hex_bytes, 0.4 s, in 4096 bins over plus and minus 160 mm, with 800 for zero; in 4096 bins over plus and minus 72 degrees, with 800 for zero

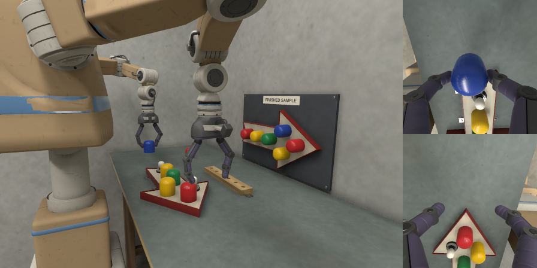R 19 200 586, 0 100 0, -90 0 -43, 75, tips 0 -46 146, 0 45 146. L -241 230 1116, 0 100 0, 91 0 42, 44, tips 0 30 145, 0 -30 146. Base. Camera 351, 0 16 99, 100 0 0

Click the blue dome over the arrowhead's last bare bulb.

8047FF8018008008006838008008008008008003309F07B9800800800C4C800800800800800800800800800
